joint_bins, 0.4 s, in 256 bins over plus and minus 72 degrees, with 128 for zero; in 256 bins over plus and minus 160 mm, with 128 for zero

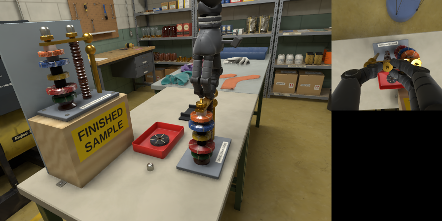R joints -1 121 -3 128 -67 21 73, 493 -564 1098, 0 -1 -100, 53 85 -1, 16, tips 0 -21 176, 15 18 177, -15 18 178. Torso joints 704. Base. Camera 560 31 1306, 11 -91 -41, -99 -8 -8

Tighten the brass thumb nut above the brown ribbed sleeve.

128 125 131 128 124 128 201 3 128 128 128 128 128 128 128 128 128 127 128 128 128
